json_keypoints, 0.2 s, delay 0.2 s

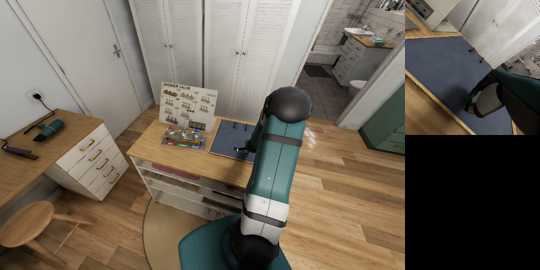R 471 -261 40, 0 -1 -100, 85 -53 0, 4, tips 15 33 124, 15 61 125, 6 43 70. Base. Head -16 46. Camera -7 150 775, 68 -19 -71, -28 -96 0
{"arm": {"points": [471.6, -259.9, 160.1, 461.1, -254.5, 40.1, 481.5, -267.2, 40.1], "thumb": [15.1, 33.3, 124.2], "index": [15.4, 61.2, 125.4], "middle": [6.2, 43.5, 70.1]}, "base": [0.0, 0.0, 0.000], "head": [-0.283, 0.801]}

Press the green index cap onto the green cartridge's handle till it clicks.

{"arm": {"points": [507.5, -176.1, 214.2, 498.1, -173.6, 94.2, 516.7, -181.1, 94.2], "thumb": [16.2, 42.8, 121.3], "index": [16.5, 52.1, 122.3], "middle": [6.3, 43.5, 66.2]}}
